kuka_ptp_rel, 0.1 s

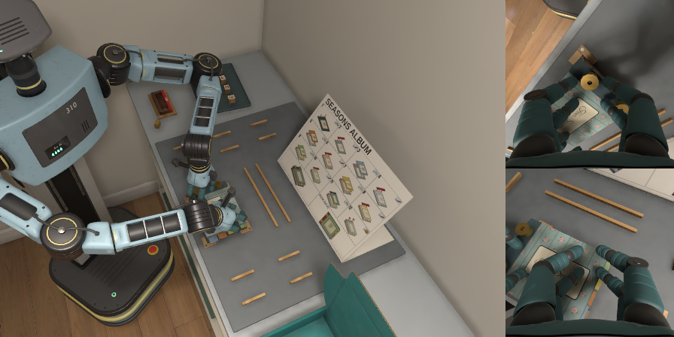R joints 74 1 -88 54 -79 50 -131, 547 158 73, 6 64 -77, 100 -9 0, 17, tips 19 -16 131, 19 17 131, -19 16 131, -19 -16 131. L joints 66 51 -77 115 -106 91 164, 416 176 64, 0 0 -100, -20 98 0, 33, tips 19 25 131, 19 -25 131, -19 -24 131, -19 24 131. Torso joints 673. Base. Camera 903 -374 1132, -30 53 -79, 84 54 4

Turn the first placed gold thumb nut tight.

R: GRIP(16.9)
L: GRIP(22.5)
